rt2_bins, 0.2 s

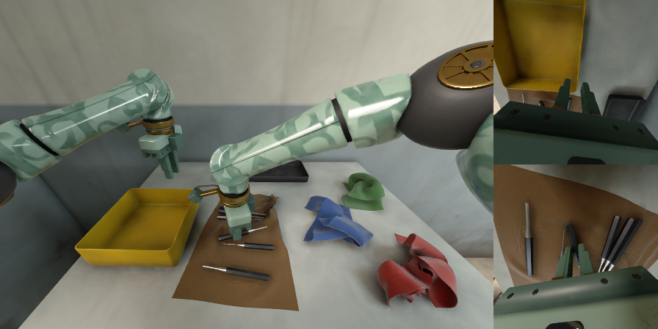R 502 28 865, 1 0 -100, 96 28 0, 12. L 616 213 979, -1 1 -100, 99 -17 -1, 21. Base. Head 0 32. Camera 226 0 1243, 85 0 -52, 0 -100 0

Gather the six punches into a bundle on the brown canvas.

0 127 128 144 128 128 132 235 128 128 128 128 128 128 207 128 128 128 128 128
